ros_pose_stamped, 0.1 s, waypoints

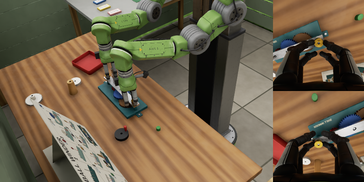R 457 -108 921, 0 0 -100, 38 93 0, 14, tips 18 -15 147, 18 16 146, -18 19 147, -18 -19 147. L 490 106 921, 0 0 -100, 38 93 0, 19, tips 18 18 147, 18 -17 147, -18 -11 144, -18 11 144. Base. Camera 907 908 1780, -37 -65 -67, -82 57 -10
right_pose: {position: {x: 0.4568, y: -0.1085, z: 0.9213}, orientation: {x: -0.193, y: -0.981, z: -0.002, w: 0.002}}
right_gripper: {position: 0.0141}
right_thumb: {thumb_x: 0.0183, thumb_y: -0.0145, thumb_z: 0.1465}
right_index: {index_x: 0.0184, index_y: 0.0156, index_z: 0.1463}
right_middle: {middle_x: -0.0184, middle_y: 0.0189, middle_z: 0.1472}
right_ring: {ring_x: -0.0184, ring_y: -0.0194, ring_z: 0.1474}
left_pose: {position: {x: 0.4902, y: 0.1055, z: 0.9212}, orientation: {x: -0.192, y: -0.981, z: 0.001, w: 0.001}}
left_gripper: {position: 0.0192}
left_thumb: {thumb_x: 0.0180, thumb_y: 0.0180, thumb_z: 0.1468}
left_index: {index_x: 0.0184, index_y: -0.0173, index_z: 0.1466}
left_middle: {middle_x: -0.0184, middle_y: -0.0107, middle_z: 0.1439}
left_ring: {ring_x: -0.0184, ring_y: 0.0108, ring_z: 0.1441}
base: {forward: 0.0000, left: 0.0000, turn_left: 0.000}

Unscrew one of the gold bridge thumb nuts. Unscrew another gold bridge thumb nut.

right_pose: {position: {x: 0.4576, y: -0.1088, z: 0.9211}, orientation: {x: -0.178, y: -0.984, z: -0.002, w: 0.003}}
right_gripper: {position: 0.0074}
right_thumb: {thumb_x: 0.0183, thumb_y: -0.0095, thumb_z: 0.1436}
right_index: {index_x: 0.0184, index_y: 0.0092, index_z: 0.1428}
right_middle: {middle_x: -0.0184, middle_y: 0.0072, middle_z: 0.1424}
right_ring: {ring_x: -0.0184, ring_y: -0.0068, ring_z: 0.1425}
left_pose: {position: {x: 0.4903, y: 0.1054, z: 0.9216}, orientation: {x: -0.177, y: -0.984, z: 0.002, w: 0.001}}
left_gripper: {position: 0.0036}
left_thumb: {thumb_x: 0.0180, thumb_y: 0.0001, thumb_z: 0.1396}
left_index: {index_x: 0.0184, index_y: 0.0052, index_z: 0.1366}
left_middle: {middle_x: -0.0184, middle_y: 0.0033, middle_z: 0.1368}
left_ring: {ring_x: -0.0184, ring_y: -0.0036, ring_z: 0.1370}
base: {forward: 0.0007, left: 0.0002, turn_left: 0.000}
